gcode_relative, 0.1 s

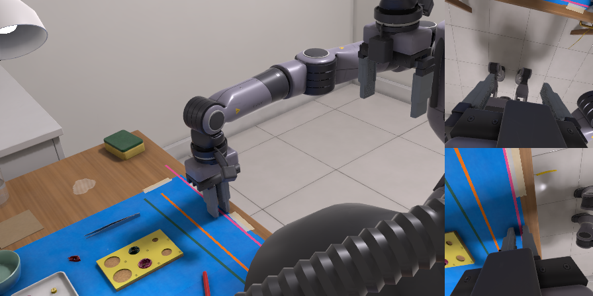R 631 -272 766, -1 0 -100, -100 1 1, 16. L 401 -48 998, 0 0 -100, 0 -100 0, 94. Camera 1033 443 1385, -44 -74 -51, -82 57 -11

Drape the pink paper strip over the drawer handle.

T1 G91 G1 X-1.0 Y-0.2 Z-0.4 A0.3 B0.0 C0.2 S16.3
